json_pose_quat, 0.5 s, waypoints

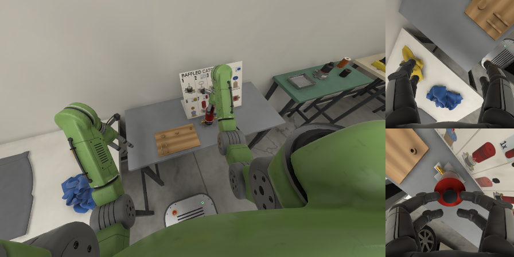R 560 -299 128, 0 0 -100, 76 -65 0, 32, tips 18 -23 131, 18 24 131, -18 21 130, -18 -21 130. L 483 235 196, 26 3 -97, -76 -61 -22, 126, tips 18 74 147, 18 -74 147, -18 -74 147, -18 74 147. Base. Head -17 57. Camera 100 -21 749, 51 -16 -84, -30 -95 0
{"right": {"position": [0.560, -0.299, 0.128], "rotation": [0.000, 0.908, 0.418, 0.001], "gripper": 0.032, "thumb": [0.018, -0.023, 0.131], "index": [0.018, 0.024, 0.131], "middle": [-0.018, 0.021, 0.130], "ring": [-0.018, -0.021, 0.130]}, "left": {"position": [0.483, 0.235, 0.196], "rotation": [0.068, -0.891, 0.435, -0.110], "gripper": 0.126, "thumb": [0.018, 0.074, 0.147], "index": [0.018, -0.074, 0.147], "middle": [-0.018, -0.074, 0.147], "ring": [-0.018, 0.074, 0.147]}, "base": [0.000, 0.000, 0.000], "head": [-0.305, 1.003]}

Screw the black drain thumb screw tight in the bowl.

{"right": {"position": [0.565, -0.301, 0.128], "rotation": [-0.001, 0.827, 0.562, 0.000], "gripper": 0.030, "thumb": [0.018, -0.024, 0.131], "index": [0.018, 0.023, 0.131], "middle": [-0.018, 0.022, 0.130], "ring": [-0.018, -0.022, 0.131]}}
